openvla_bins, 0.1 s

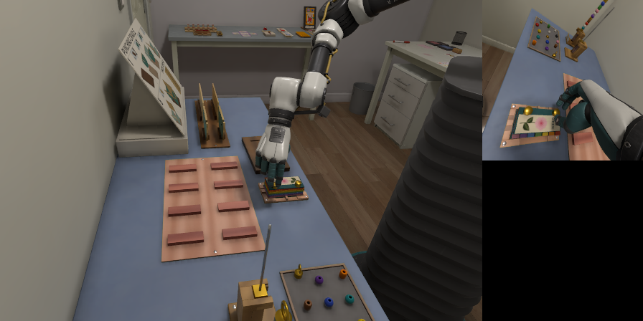R 90 47 789, -6 82 57, -25 54 -80, 17, tips 15 31 124, 24 63 126, 6 62 125, -10 41 66, -21 39 60. Base. Camera 1310, 5 -82 -57

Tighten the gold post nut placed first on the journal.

128 127 128 129 111 117 44 128 128 128 128 128 128 128 128 128 128 128 128 128 128 128 128 128 128
